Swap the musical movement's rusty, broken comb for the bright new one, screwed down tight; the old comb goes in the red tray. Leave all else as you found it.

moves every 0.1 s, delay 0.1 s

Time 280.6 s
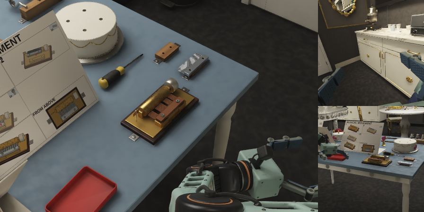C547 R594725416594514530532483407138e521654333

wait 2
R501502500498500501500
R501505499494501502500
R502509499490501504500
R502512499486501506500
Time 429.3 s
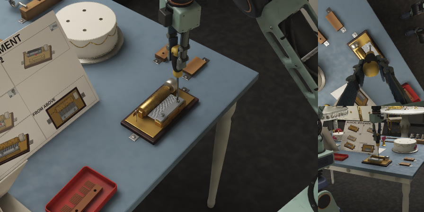C547 R515719494500600500571500430030e545611421

R505500497500442499500
R505500499500441499500
R506500499500440499500
R506499501500441500500e514496507
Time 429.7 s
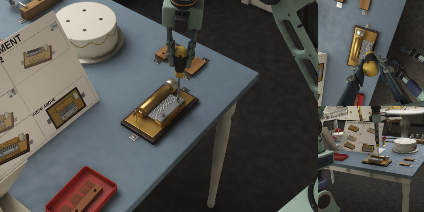C547 R518720494500600500599500512030e552608425

R505499502500441500500
R504500503500441499500
R504500505500441499500
R503500505500441500500
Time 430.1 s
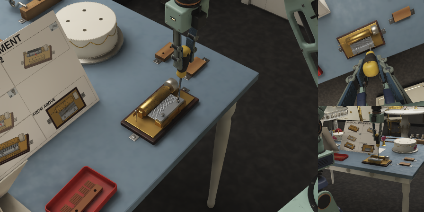C547 R520719495500600500552500585030e558607429

R502500505500442500500
R500499505500441500500
R499499506500441500500
R498500506500440500500
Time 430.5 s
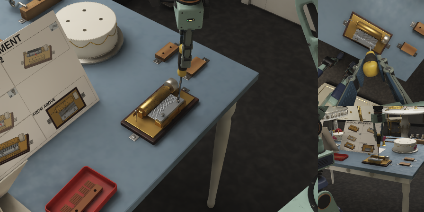C547 R520719497500600500468500595030e564608434

R497500505501440500500
R495500503501441500500
R495500502501441500500
R495500502500441500500
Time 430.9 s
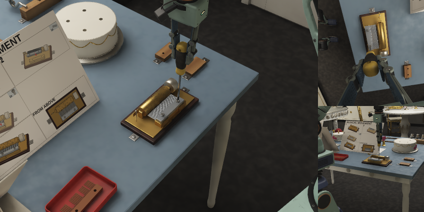C547 R518719499500600500406500533030e569610439

R495500500500441500500
R494500499500440500500e507504508
R494500498500445500500e509505509
R497501498500466500500e510505509
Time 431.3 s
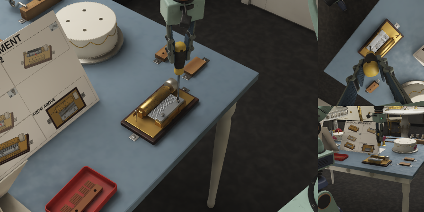C547 R515719499500600500414500448030e573612443

R500502500
R500504500
R500506500500503500500
R502505500500521500500
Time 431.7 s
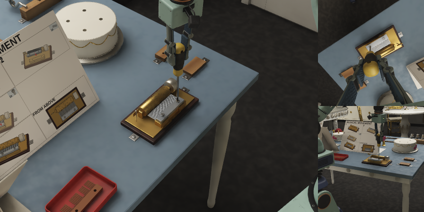C547 R515721499500600500419500441030e574613445

R503503501500540500500
R504503501499549500500
R505503500499552500500
R505503499499552500500
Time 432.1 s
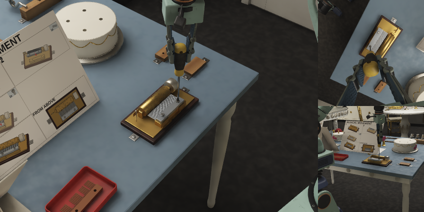C547 R517721499499600500400499504030e571611442

R504503498500551500500
R504503497499551500500
R504503497499551500500
R503503496499551500500
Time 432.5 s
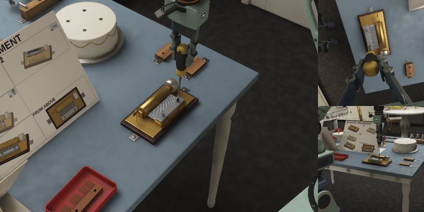C547 R519721499499600500430499572030e568609438

R502503495499552500500
R501503494499552500500
R500503495499550500500
R500503497499531500500
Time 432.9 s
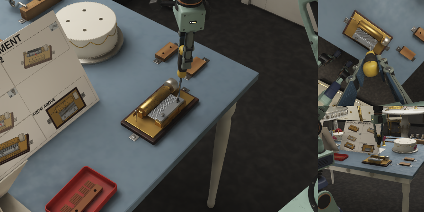C547 R520721497500600501496499600030e563607433

R500503499499513500500
R501503499499505500500
hold
R500502499499502500500
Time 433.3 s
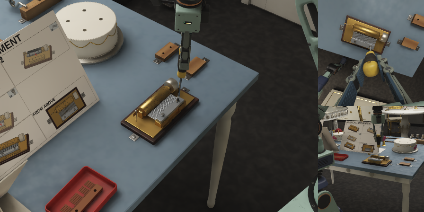C547 R520721496500600501505499600030e563607433

R500501500499498500500
R500499500499494500500
R501494500499494500500
R500488499499494500500
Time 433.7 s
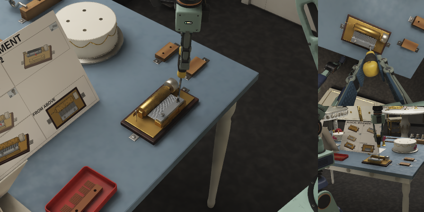C547 R520720496500600500499500600030e564607433

R496490498500478500500
R491496495500459499500
R486499491500450499500
R481500485500449500500
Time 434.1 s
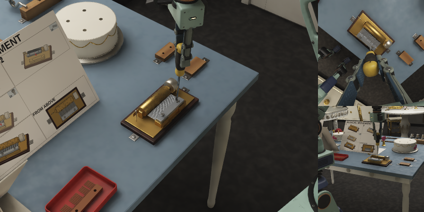C547 R517718494500600499449501586030e565607434

R479500481501450500500
R479500481501449500500
R482499485500449500500
R486500490499449500500
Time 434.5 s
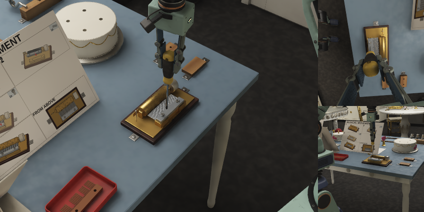C547 R508718486501600500403501526030e566607434

R490500495499449501500
R493500497500449501500
R495500498500448500500
R496500497500452500500
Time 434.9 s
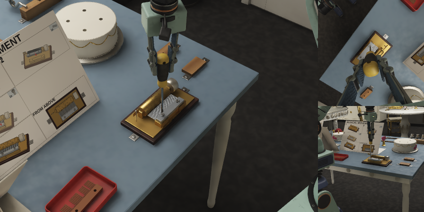C547 R505718484500600500413500451030e569609439

R498500498500471500500
R500500499500490500500
hold
R500500500500500500500
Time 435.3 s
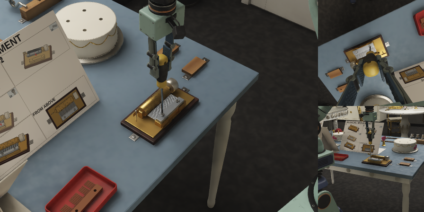C547 R504718484500600500429500430030e570610440

hold
R500501500
R500503500
R500506500
R501508500500504500500
R502506502500524500500
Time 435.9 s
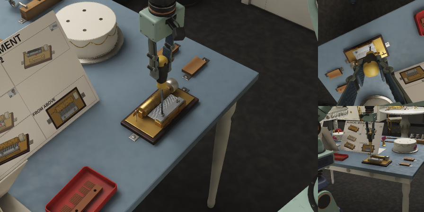C547 R504719484500600500428500431030e570610440

R504503502500547501500
R505503501500558500500
R505503500500560500500
R505503499499559500500
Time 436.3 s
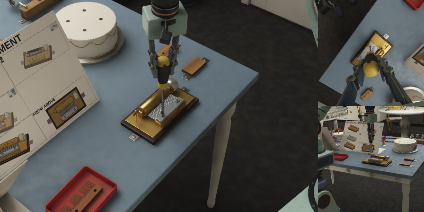C547 R506720485500600500400500492030e567608436

R506503498499560500500
R505503497499561500500
R504503495499560500500
R503502495499560500500
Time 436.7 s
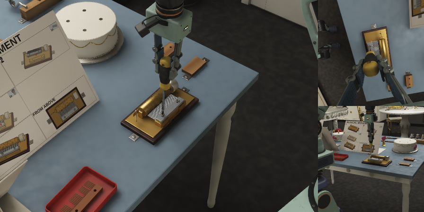C547 R509720484499600500431499573030e563606431

R502502494499560500500e485497485
R500502494499559500500
R499502493499560500500
R498502494499560500500
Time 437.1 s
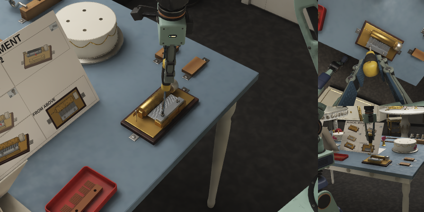C547 R509720482500600501513499599030e558604424

R497502494499561500500
R496502495499561501500
R496502496499560501500
R495502498499559501500
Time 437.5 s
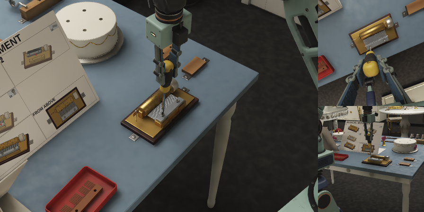C547 R508720480500600501586500550030e552604419

R494502499499560501500
R494502500499560501500
R494503501499560501500
R495503502499560501500
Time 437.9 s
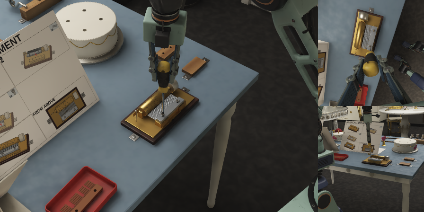C547 R506720480500600500593500464030e546607415

R495503503500559500500
R496503504500560500500
R497503504500561500500
R499503505500561501500e482512491
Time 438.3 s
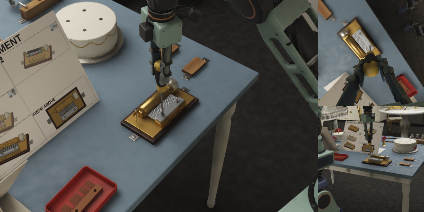C547 R504720481500600500530500405030e539611412

R501503505500559501500
R501503505500559500500
R502503504500556500500
R501503502500535499500
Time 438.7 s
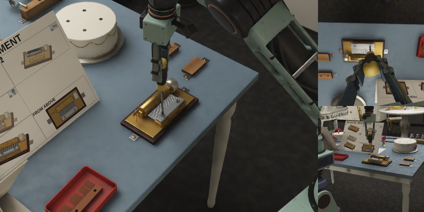C547 R504720484499600500445499417030e533616409

hold
hold
R501503500500500500500
hold
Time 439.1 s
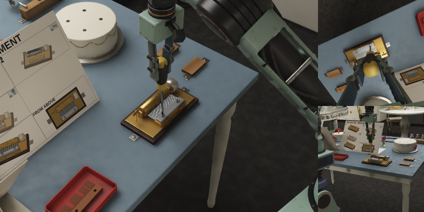C547 R504720484500600500429500430030e532617408

R500502500
R500499500
R500495500500496500500
R499494498500475500500
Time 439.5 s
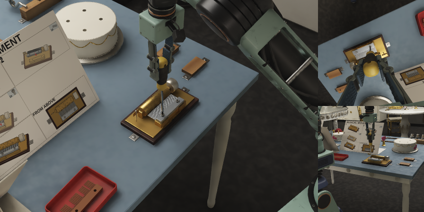C547 R504720484500600500429500429030e533616408

R498497496500453500500
R498500495500443500500
R499500494500442500500
R500499493500441500500
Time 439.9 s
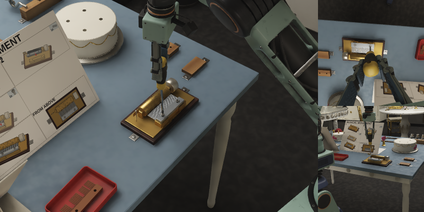C547 R504719483500600500491500400030e538611411

R501499494500441500500
R503500495500441499500
R504500496500441500500
R505500496500440500500
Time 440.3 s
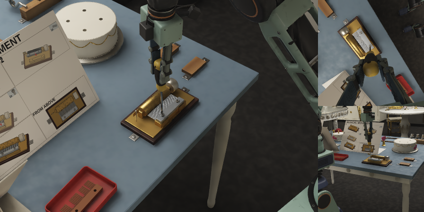C547 R505719480500600500572500431030e545607414

R505499498500441500500
R506499499500441499500
R506500500500441499500e512496507
R506500502500441500500
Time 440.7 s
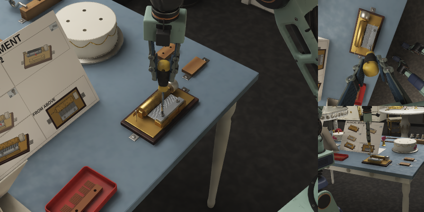C547 R507719479500600500599500513030e552604418

R505500503500441500500
R505500504500440499500
R504500504500441499500
R502499505500442500500
